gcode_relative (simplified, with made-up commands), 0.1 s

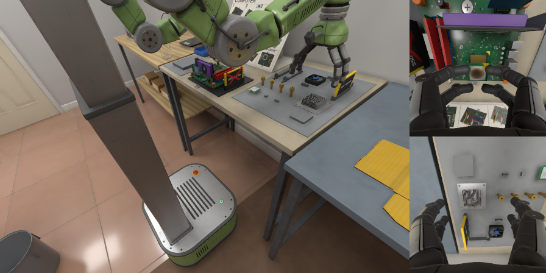R 446 -290 911, 0 1 -100, 3 100 1, 121, tips 19 -68 147, 18 69 147, -18 69 147, -18 -69 147. L 412 138 875, 1 0 -100, 3 100 0, 23, tips 18 19 131, 18 -20 130, -18 -15 129, -18 15 129. Base. Camera -134 -555 1193, 37 65 -66, 80 -58 -13

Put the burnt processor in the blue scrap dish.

T1 G91 G1 X-1.5 Y7.0 Z0.1 A0.0 B0.0 C0.0 S114.7
T1 M100 (index) 0.0 -1.3 0.4
T1 M100 (middle) 0.0 -1.3 0.3
T1 M100 (ring) 0.0 1.3 0.4
T2 G91 G1 X1.1 Y3.2 Z12.5 A0.0 B0.0 C0.0 S8.2
